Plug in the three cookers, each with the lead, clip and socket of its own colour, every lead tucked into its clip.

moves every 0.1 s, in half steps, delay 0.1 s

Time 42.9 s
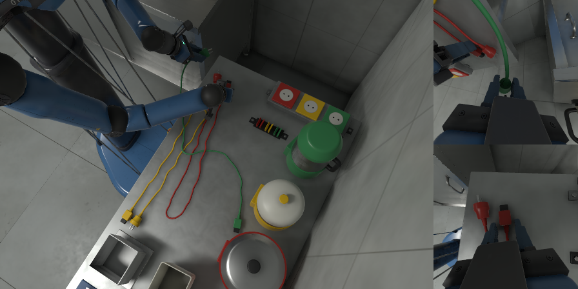C570 R496790409519583552596496472038e408738356 L474765433560576524462500593027e397726487

R506500521502506500500
R503498518502506502500
R502498510
hold
R500500500
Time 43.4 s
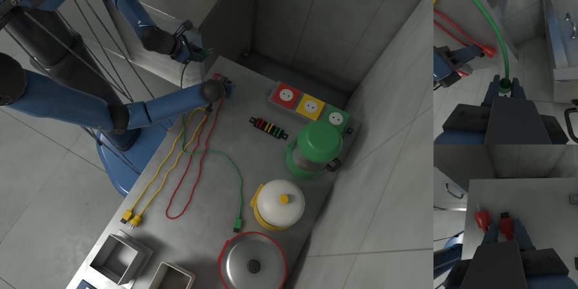C570 R497790413521583552595497468038e409737357 L474765433560576524462500593027e397726487

R500500500500500500472
hold
hold
hold
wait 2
R500496500
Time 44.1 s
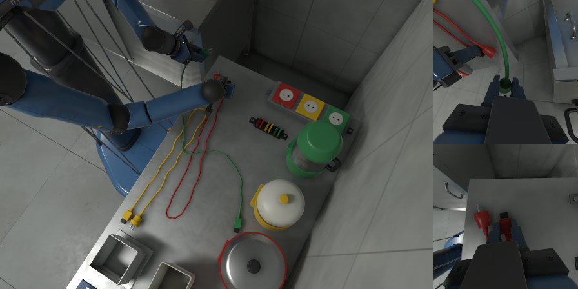C570 R497790414521583552595497468024e409737357 L474765433560576524462500593027e397726487

R502484498
R503468495
R505458491
R505454491
R503458493
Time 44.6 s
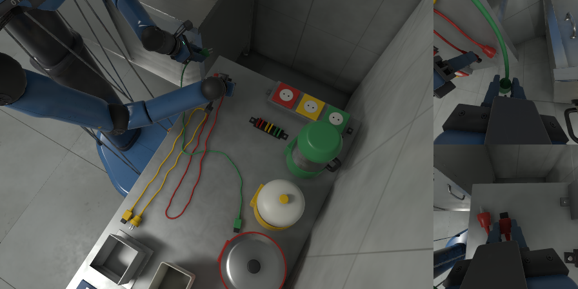C570 R498783412521583552594497467024e409737357 L474765433560576524462500593027e397726487

R503466495
R502482498
hold
hold
R507494495500510500500
